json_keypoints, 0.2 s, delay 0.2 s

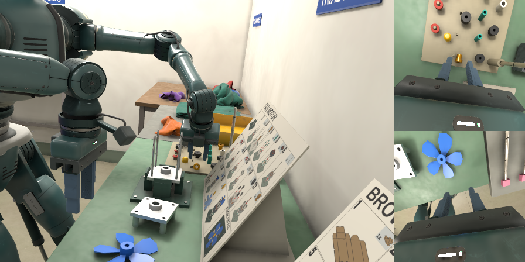R 361 -300 125, 1 1 -100, 1 -100 -1, 43. L 501 195 61, -4 44 -90, 100 9 0, 34. Base. Camera 613 -819 421, -12 96 -27, 98 15 11
{"right": {"points": [359.9, -301.0, 244.9, 360.5, -268.5, 125.1, 361.0, -331.8, 124.6]}, "left": {"points": [505.3, 142.3, 168.6, 527.5, 196.9, 60.8, 474.1, 192.3, 60.7]}, "base": [0.0, 0.0, 0.000]}

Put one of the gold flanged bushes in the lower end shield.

{"left": {"points": [505.4, 144.0, 148.0, 527.7, 198.6, 40.1, 474.3, 193.9, 40.1]}, "base": [-0.2, 0.2, 0.000]}
